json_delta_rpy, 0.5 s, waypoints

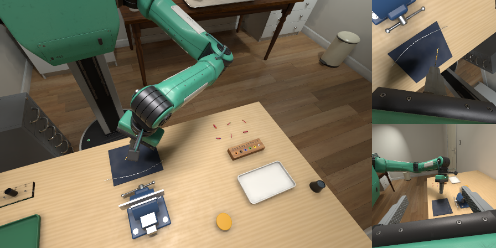R 436 -313 361, 23 97 -12, 97 -22 5, 110. L 545 32 126, -25 -28 -93, -70 -61 37, 0. Camera 864 7 632, -50 32 -80, 49 87 5

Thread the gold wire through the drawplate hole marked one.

{"right": {"position": {"x": 0.2, "y": -0.1, "z": -0.1}, "rotation": {"roll": -0.1, "pitch": -0.1, "yaw": 0.0}}, "left": {"position": {"x": 46.4, "y": 17.7, "z": -5.8}, "rotation": {"roll": -6.3, "pitch": 5.6, "yaw": 19.9}}}
